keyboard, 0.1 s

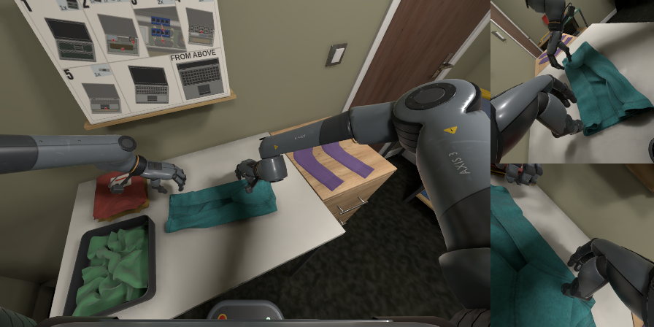R 0 603 437, -5 100 8, -59 -10 80, 37, tips 17 20 124, 26 73 125, 6 73 125, -15 73 121. L -266 562 373, 3 100 1, -95 3 -32, 38, tips 17 -20 123, 26 -73 125, 6 -74 125, -15 -74 121. Base. Head 0 49. Camera 639, 0 75 66, 100 0 0

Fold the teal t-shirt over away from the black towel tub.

R> a1 w3
